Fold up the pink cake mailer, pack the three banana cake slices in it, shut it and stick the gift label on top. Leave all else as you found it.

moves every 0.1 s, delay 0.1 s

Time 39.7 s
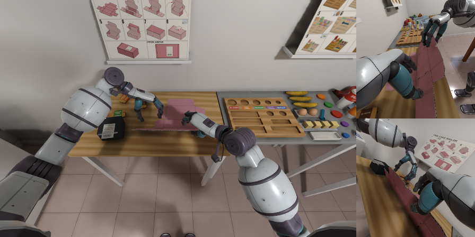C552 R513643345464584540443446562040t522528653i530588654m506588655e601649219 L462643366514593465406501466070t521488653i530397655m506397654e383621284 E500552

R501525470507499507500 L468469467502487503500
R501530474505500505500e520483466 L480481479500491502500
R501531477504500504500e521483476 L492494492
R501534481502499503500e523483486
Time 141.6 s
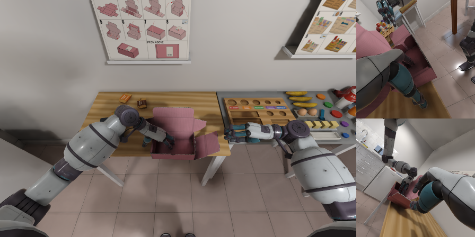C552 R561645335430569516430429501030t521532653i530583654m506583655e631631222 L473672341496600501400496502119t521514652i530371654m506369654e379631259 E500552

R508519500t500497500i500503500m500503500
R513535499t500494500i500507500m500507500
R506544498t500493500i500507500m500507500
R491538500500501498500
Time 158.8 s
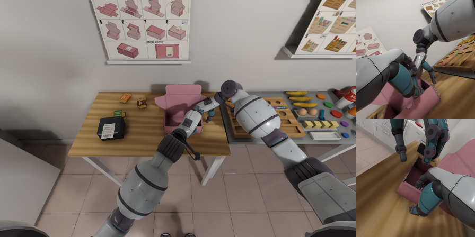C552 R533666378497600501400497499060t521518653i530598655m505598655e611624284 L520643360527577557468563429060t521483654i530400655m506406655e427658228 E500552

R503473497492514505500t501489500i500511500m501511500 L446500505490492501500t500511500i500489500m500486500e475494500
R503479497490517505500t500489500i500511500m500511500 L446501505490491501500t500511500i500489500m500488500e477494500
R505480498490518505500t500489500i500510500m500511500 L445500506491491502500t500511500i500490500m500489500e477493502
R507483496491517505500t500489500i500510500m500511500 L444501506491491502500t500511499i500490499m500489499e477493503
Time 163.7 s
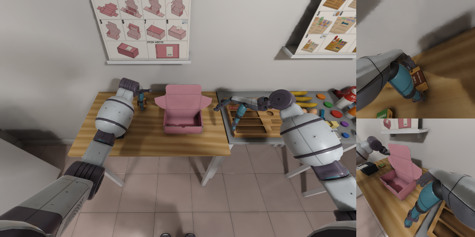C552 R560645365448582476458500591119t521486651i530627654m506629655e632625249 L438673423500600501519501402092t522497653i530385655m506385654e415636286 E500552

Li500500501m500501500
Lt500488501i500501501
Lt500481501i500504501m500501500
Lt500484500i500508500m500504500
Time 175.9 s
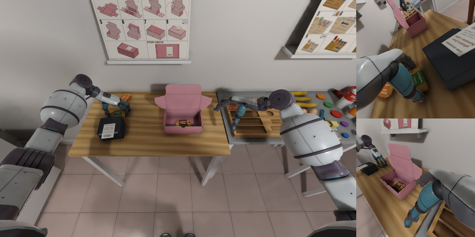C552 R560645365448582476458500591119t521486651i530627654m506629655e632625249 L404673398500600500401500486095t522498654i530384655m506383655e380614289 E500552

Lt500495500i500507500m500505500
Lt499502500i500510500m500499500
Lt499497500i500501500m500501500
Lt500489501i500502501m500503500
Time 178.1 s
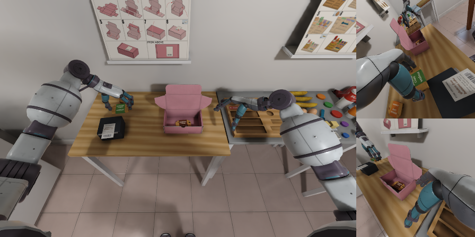C552 R560645365448582476458500591119t521486651i530627654m506629655e632625249 L421646385500600501401500487088t522495654i530387655m505386655e373615279 E500552

L546495467
L547495468500501499500
L549496474500501499500
L552497481
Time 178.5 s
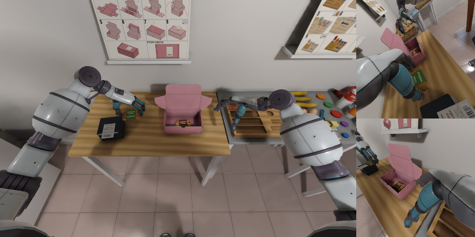C552 R560645365448582476458500591119t521486651i530627654m506629655e632625249 L439644371500600503401500488088t522495654i530387655m505386655e373620272 E500552

L553498489500501500500
L555499496
L555499501501501499500e532513518
L556500503501501499500e535513519
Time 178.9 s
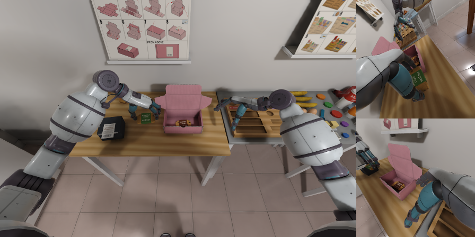C552 R560645365448582476458500591119t521486651i530627654m506629655e632625249 L461643366499600503401500489088t522495654i530387655m505386655e381625275 E500552

L556500504e535511520
L555500505501501500500e535508520
L555502506
L554504507501501499500
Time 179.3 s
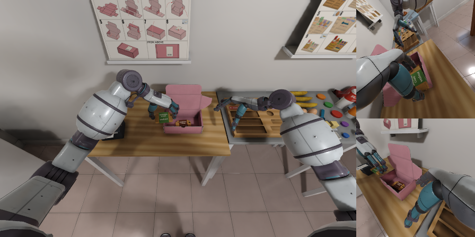C552 R560645365448582476458500591119t521486651i530627654m506629655e632625249 L483643368500600504400500490088t522495654i530387655m505386655e396629283 E500552

L552510511t502486500i499509500m501506499
L546515514
L529511511501500500500
L511504505
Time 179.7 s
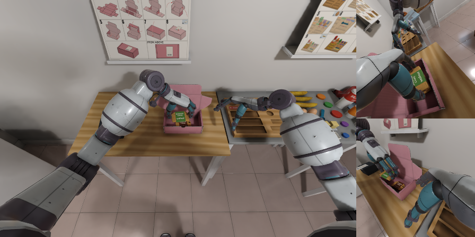C552 R560645365448582476458500591119t521486651i530627654m506629655e632625249 L504646372500600504400501491088t523495654i529387655m506387654e411631291 E500552

hold
L498500499
hold
hold
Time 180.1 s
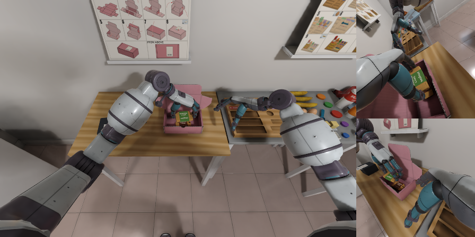C552 R560645365448582476458500591119t521486651i530627654m506629655e633625249 L507647373500600505400501491088t523495654i529387655m506387654e413631292 E500552

L500513504
L500526508
L500534509
L500531509
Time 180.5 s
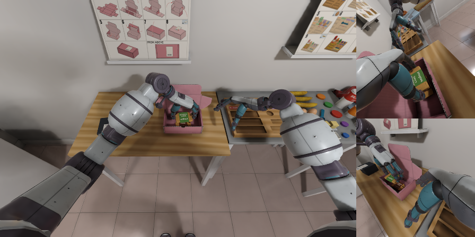C552 R560645365448582476458500591119t521486651i530627654m506629655e632625249 L507653375500600505400501491088t523495654i529387655m506387654e413632291 E500552

L500527506
L500523503t499486500m500505500
L501519501
L500518501
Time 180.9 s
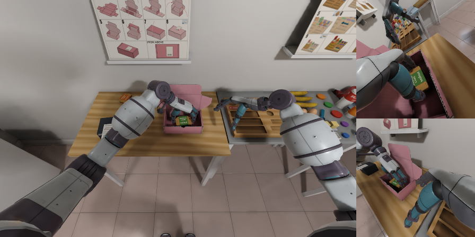C552 R560645365448582476458500591119t521486651i530627654m506629655e632625249 L507664377500600505400501491088t523495654i529387655m506387654e415634289 E500552

L500512500
hold
hold
hold
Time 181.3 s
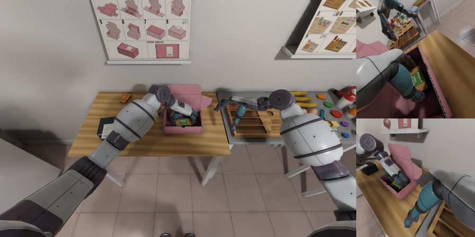C552 R560645365448582476458500591119t521486651i530627654m506629655e632625249 L507669378500600505400501491088t522495654i529387655m505387654e415635288 E500552

Lt501489500i500506500m500504500
Lt500496500i500502500m500501500
Lt500501500i500499500m500499500
hold
L500500500t500501500i500499500m500499500
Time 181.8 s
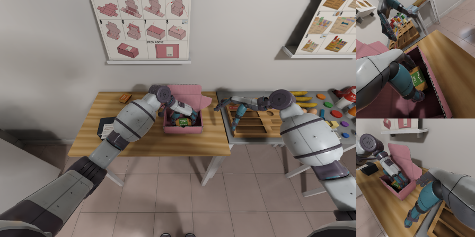C552 R560645365448582476458500591119t521486651i530627654m506629655e632625249 L507669378500600505400501491090t521496653i529386654m505386655e415635288 E500552

Li500499500m500499500
Lt500503500i500497500m500497500
Lt500508500i500494500m500494500
Lt500510500i500494501m500491500
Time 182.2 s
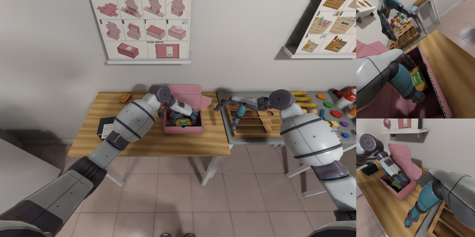C552 R560645365448582476458500591119t521486651i530627654m506629655e632625249 L507669378500600505400501491094t521498653i530384655m505384655e415635288 E500552

Li500494500m500494500
hold
Lt500501500
hold
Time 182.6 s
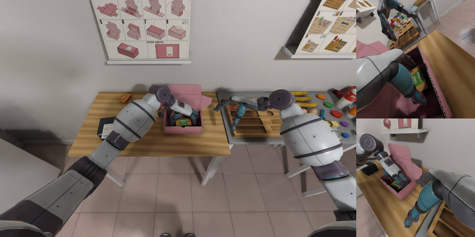C552 R560645365448582476458500591119t521486651i530627654m506629655e632625249 L507669378500600505400501491112t521508653i530376655m505376655e415635288 E500552

hold
L500478498i500499500m501499500
L499456496e497493508
L495442496
L489449493500499500500
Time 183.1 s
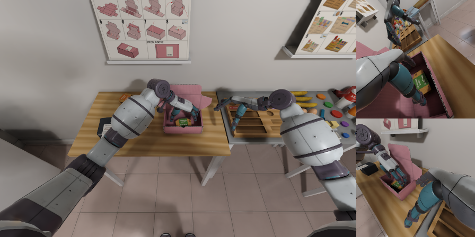C552 R560645366448582476458500591119t521486651i530627654m506629655e632625249 L507658377501600506400501491113t521508653i530375655m506375655e414633290 E500552

L473460492500495500500
L459474490500492501500
L448489489500489501500
L445496490500487501500
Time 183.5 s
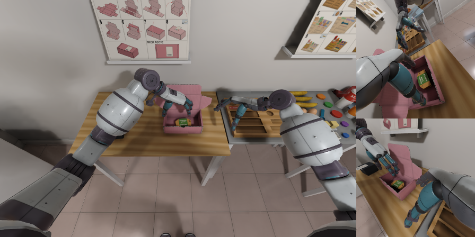C552 R560646365448582476458500591119t521486651i530627654m506629655e632625249 L495643373499600507401500483113t521508653i530375655m506375655e406630289 E500552

L444500490500486501500e464503467
L445500491501486501500
L446501491501486501500
L445500492501486502500
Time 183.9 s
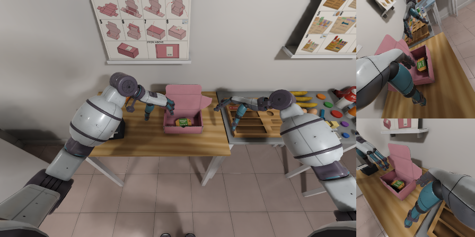C552 R560645365448582476458500591119t521486651i530627654m506629655e632625249 L472643369497600508407500464113t521508653i530375655m506375655e391631276 E500552

L445501495501486502500
L446502501501486502500
L449502513501486501500e483494483
L453503526501486502500e492495494
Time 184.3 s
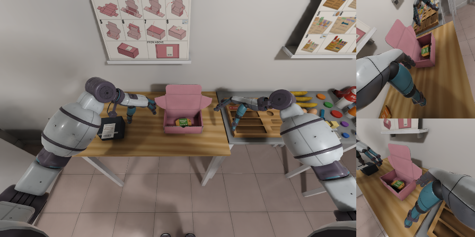C552 R560645365448582476458500591119t521486651i530627654m506629655e633625249 L450643368494599508415499447113t521508653i530375655m506375655e378628263 E500552

Re497502500 L458504536501486502500e498496505
L462504541501486502500
L464504542501486502500
L465503544502486502500
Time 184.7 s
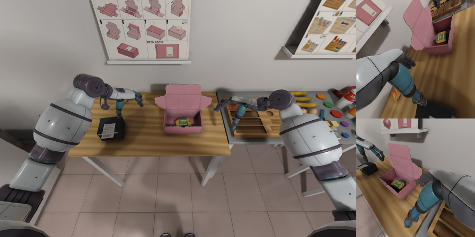C552 R560646365448582476458500591119t521486651i530627654m506629655e632626249 L433644382491599507428499431113t521508653i530375655m506375655e376626264 E500552

L465503543503486502500
L465504543502486502500
L465505544502486502500
L467508545502486502500
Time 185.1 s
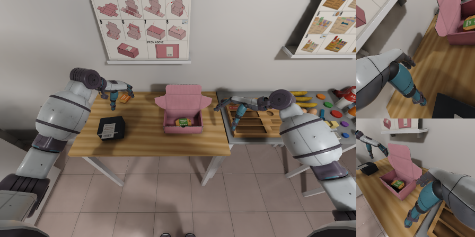C552 R560645365448582476458500591119t521486651i530627654m506629655e632626249 L418646400488599507443499418113t521508653i530375655m506375655e378624271 E500552

L473516545503486502500
L480524544503486502500
L489533542502490502500
L496538540502495502500
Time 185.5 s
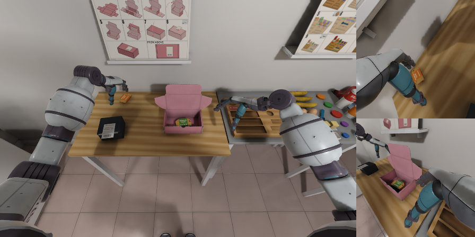C552 R560645365448582476458500591119t521486651i530627654m506629655e632626249 L407653417486599506460500408113t521508653i530375655m506375655e384623281 E500552

L501533544502498501500
L502524545
L502511532
L502505513
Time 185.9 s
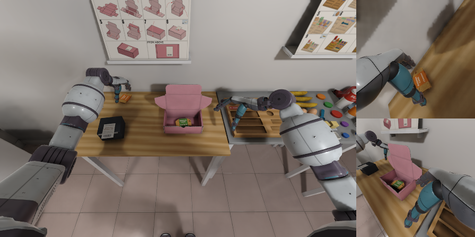C552 R560645365448582476458500591119t521486651i530627654m506629655e632626249 L406665434485599506463500407112t521508653i530375655m507377655e394620294 E500552

Lm498494499
Lm498495499
L502501504m497495498
L502507504m497494498
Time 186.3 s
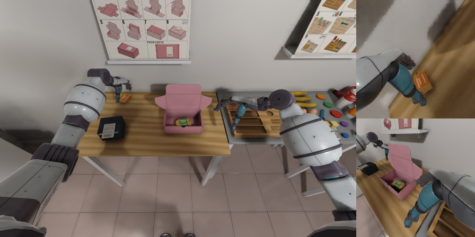C552 R560645366448582476458500591119t521486651i530627654m506629655e632626250 L406665435484598508462502407111t521508653i530375655m507379656e395619296 E500552

L502514504m497493498
L502521504m497492498
L502523505m497492498
L501514505
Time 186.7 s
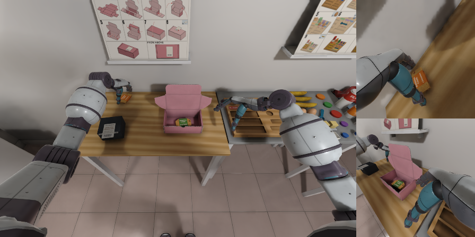C552 R560645366448582476458500591119t521486651i530627654m506629655e632626250 L406670436485598510462503408111t521508653i530375655m506378655e396621295 E500552

L501508505m497491498
L501504505m497490498
hold
Lt500498500i500502500m499498499
Lt500495500i500505500m500505500
Lt500492500i500508500m500508500
